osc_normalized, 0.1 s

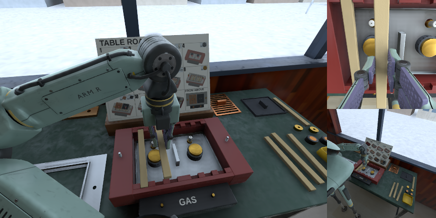R 498 -52 131, 0 -1 -100, 0 -100 1, 19. Base. Camera 239 -14 478, 75 -13 -65, -17 -99 0

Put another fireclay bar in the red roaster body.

[0.010, 0.032, -0.051, 0.000, 0.000, 0.000, 0.86, 0.000, 0.000, 0.000]
